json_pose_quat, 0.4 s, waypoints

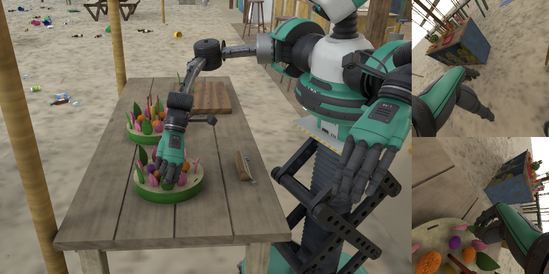R 555 -47 55, 25 -21 -94, 28 95 -14, 4, tips 15 36 124, 24 54 125, 6 54 125, -10 41 60, -22 41 54. L 349 400 281, -1 0 -100, -94 -34 0, 96, tips 15 12 123, 21 -106 124, 4 -106 125, -13 -107 122, -28 -104 102. Base. Camera 789 762 612, -35 -82 -45, -92 40 0
{"right": {"position": [0.555, -0.047, 0.055], "rotation": [0.142, 0.130, 0.977, -0.088], "gripper": 0.004, "thumb": [0.015, 0.036, 0.124], "index": [0.024, 0.054, 0.125], "middle": [0.006, 0.054, 0.125], "ring": [-0.010, 0.041, 0.060], "little": [-0.022, 0.041, 0.054]}, "left": {"position": [0.349, 0.400, 0.281], "rotation": [0.000, -0.820, 0.572, 0.003], "gripper": 0.096, "thumb": [0.015, 0.012, 0.123], "index": [0.021, -0.106, 0.124], "middle": [0.004, -0.106, 0.125], "ring": [-0.013, -0.107, 0.122], "little": [-0.028, -0.104, 0.102]}, "base": [0.000, 0.000, 0.000]}

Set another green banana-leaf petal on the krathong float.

{"right": {"position": [0.555, -0.047, 0.051], "gripper": 0.000, "thumb": [0.015, 0.041, 0.122], "index": [0.024, 0.053, 0.125], "middle": [0.006, 0.051, 0.124], "ring": [-0.010, 0.042, 0.059], "little": [-0.022, 0.041, 0.055]}, "left": {"position": [0.349, 0.401, 0.281]}}
